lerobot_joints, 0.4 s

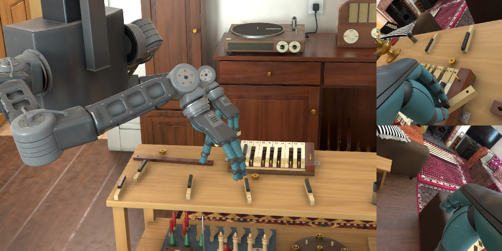R joints 82 31 -75 101 -129 87 -113, 587 -61 345, 0 0 -100, 100 0 0, 96, tips 15 -12 123, 21 106 124, 4 106 125, -13 107 122. L joints -49 3 61 125 71 -70 -54, 151 535 101, 1 4 -100, -100 9 -1, 7, tips 15 -36 124, 23 -58 125, 6 -57 125, -10 -42 56. Torso joints 393. Base. Camera 1409 -1121 1019, -60 69 -39, 76 64 -4
{"right_j1.pos": 81.8, "right_j2.pos": 30.5, "right_j3.pos": -75.4, "right_j4.pos": 101.3, "right_j5.pos": -129.3, "right_j6.pos": 87.2, "right_j7.pos": -113.4, "right_grip.pos": 100, "right_thumb_x.pos": 14.9, "right_thumb_y.pos": -12.0, "right_thumb_z.pos": 123.1, "right_index_x.pos": 21.1, "right_index_y.pos": 105.6, "right_index_z.pos": 124.2, "right_middle_x.pos": 4.0, "right_middle_y.pos": 106.3, "right_middle_z.pos": 125.3, "right_ring_x.pos": -12.5, "right_ring_y.pos": 106.7, "right_ring_z.pos": 121.6, "left_j1.pos": -49.2, "left_j2.pos": 3.2, "left_j3.pos": 61.0, "left_j4.pos": 124.6, "left_j5.pos": 70.8, "left_j6.pos": -69.7, "left_j7.pos": -53.6, "left_grip.pos": 7, "left_thumb_x.pos": 15.1, "left_thumb_y.pos": -35.5, "left_thumb_z.pos": 124.0, "left_index_x.pos": 23.3, "left_index_y.pos": -57.7, "left_index_z.pos": 125.0, "left_middle_x.pos": 6.3, "left_middle_y.pos": -57.5, "left_middle_z.pos": 125.4, "left_ring_x.pos": -10.2, "left_ring_y.pos": -42.3, "left_ring_z.pos": 56.2, "t1.pos": 393.4, "forward.pos": 0.0, "left.pos": 0.0, "turn_left.pos": 0.0}

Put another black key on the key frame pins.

{"right_j1.pos": 81.7, "right_j2.pos": 30.5, "right_j3.pos": -75.4, "right_j4.pos": 101.3, "right_j5.pos": -129.3, "right_j6.pos": 87.2, "right_j7.pos": -113.3, "right_grip.pos": 100, "right_thumb_x.pos": 14.9, "right_thumb_y.pos": -12.0, "right_thumb_z.pos": 123.1, "right_index_x.pos": 21.1, "right_index_y.pos": 105.6, "right_index_z.pos": 124.3, "right_middle_x.pos": 3.9, "right_middle_y.pos": 106.3, "right_middle_z.pos": 125.3, "right_ring_x.pos": -12.6, "right_ring_y.pos": 106.7, "right_ring_z.pos": 121.6, "left_j1.pos": -38.6, "left_j2.pos": 3.0, "left_j3.pos": 49.7, "left_j4.pos": 130.3, "left_j5.pos": 32.3, "left_j6.pos": -64.1, "left_j7.pos": -8.8, "left_grip.pos": 0, "left_thumb_x.pos": 15.8, "left_thumb_y.pos": -46.0, "left_thumb_z.pos": 120.5, "left_index_x.pos": 22.3, "left_index_y.pos": -52.9, "left_index_z.pos": 123.3, "left_middle_x.pos": 6.4, "left_middle_y.pos": -51.7, "left_middle_z.pos": 122.3, "left_ring_x.pos": -10.2, "left_ring_y.pos": -42.3, "left_ring_z.pos": 56.1, "t1.pos": 393.6, "forward.pos": 0.0, "left.pos": 0.0, "turn_left.pos": 0.0}
